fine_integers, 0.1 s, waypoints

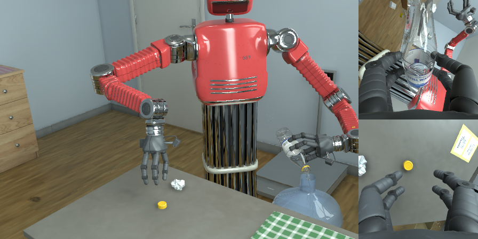R 567 -370 854, 34 -6 -94, 87 -37 34, 60, tips 18 -38 147, 18 38 147, -18 38 147, -18 -38 147. L 395 170 827, -27 -95 -18, 38 -28 88, 46, tips 19 31 145, 18 -31 146, -18 -32 146, -18 33 146. Camera 1725 -357 1521, -93 6 -37, 9 99 -6
56687,-37049,85409,23837,16004,3692,5965,1814,-3784,14675,1842,3781,14677,-1842,3756,14679,-1842,-3785,14658,39529,17017,82702,17770,1623,-5374,4587,1850,3100,14519,1842,-3086,14571,-1842,-3176,14569,-1842,3294,14556

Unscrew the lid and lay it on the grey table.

56743,-37085,85439,23846,16059,3599,5968,1816,-3815,14717,1842,3841,14679,-1842,3790,14682,-1842,-3835,14661,40360,17411,83856,17258,2361,-6394,3142,1845,-99,13320,1842,1519,12370,-1842,1416,12464,-1842,-1232,12557
